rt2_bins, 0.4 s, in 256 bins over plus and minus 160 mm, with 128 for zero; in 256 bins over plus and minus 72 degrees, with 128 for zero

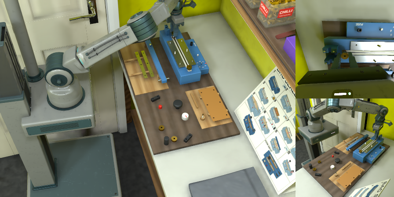R 602 288 116, 0 -1 -100, 20 -98 1, 24. Camera 217 -1179 1383, 11 64 -76, 98 -17 0

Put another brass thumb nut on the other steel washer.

0 128 128 125 128 128 120 254
